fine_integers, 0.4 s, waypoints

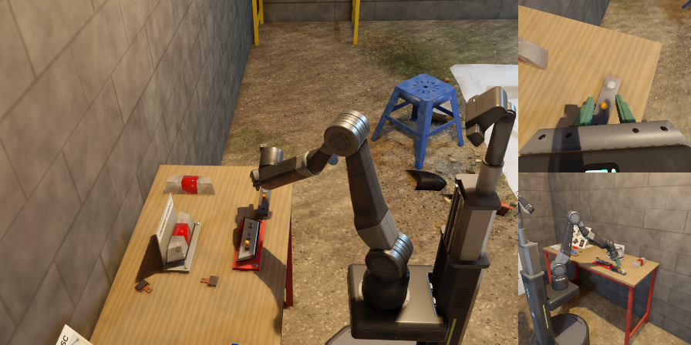R 472 -348 927, 19 -44 -88, -92 -38 0, 39. Base. Camera 310 1115 2165, 9 -78 -62, -100 -8 -6
47193,-34757,92730,23293,-15593,6015,3896,0,0,0

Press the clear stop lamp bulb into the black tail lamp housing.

47164,-38738,89200,22195,-16659,5755,3896,1,5,-1
